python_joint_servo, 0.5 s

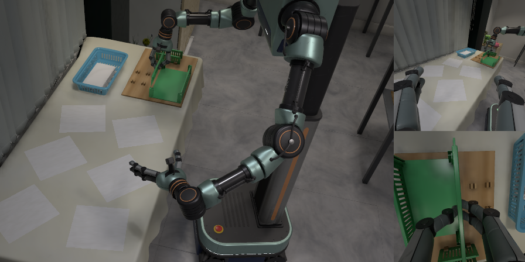R joints 0 24 86 30 -78 15, 452 -367 852, 16 9 -98, 95 -30 12, 0, tips 0 -7 144, 12 6 146, -12 6 146. L joints 8 43 56 121 -86 -16, 490 381 1027, 38 -89 -23, -92 -40 1, 126, tips 0 75 145, 12 -74 147, -12 -74 147. Torso joints 873. Base. Camera 559 1332 2064, -14 -72 -68, -99 9 11
right.servo_j([0.005, 0.418, 1.500, 0.517, -1.356, 0.260])
right.gripper.move(0.000)
right.move_thumb(0.000, -0.007, 0.144)
right.move_index(0.012, 0.006, 0.146)
right.move_middle(-0.012, 0.006, 0.146)
left.servo_j([0.144, 0.743, 0.985, 2.119, -1.499, -0.274])
left.gripper.move(0.126)
left.move_thumb(0.000, 0.075, 0.145)
left.move_index(0.012, -0.074, 0.147)
left.move_middle(-0.012, -0.074, 0.147)
torso.move(0.873)
base.move(0.000, 0.000, 0.000)

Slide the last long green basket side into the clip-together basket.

right.servo_j([0.015, 0.392, 1.428, 0.498, -1.303, 0.227])
right.move_thumb(0.000, 0.025, 0.122)
right.move_index(0.012, -0.023, 0.130)
right.move_middle(-0.012, -0.020, 0.130)
